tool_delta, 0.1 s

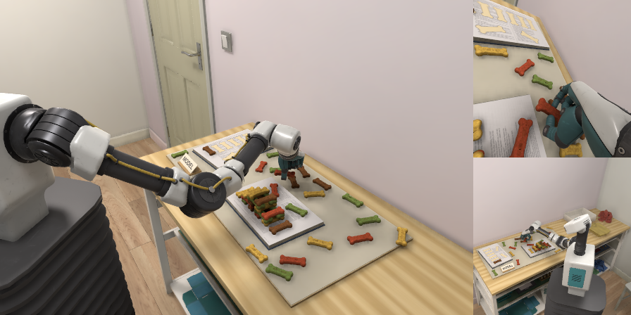R 135 684 1023, 0 100 -1, 29 1 96, 7, tips 18 31 106, 18 62 108, 6 45 64, -10 42 57, -22 42 52. Base. Camera 734, -2 51 86, 100 5 0

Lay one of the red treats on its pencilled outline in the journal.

R500499499500500500493t500503499i500497499m500500500r500499500l500500500 B501499505
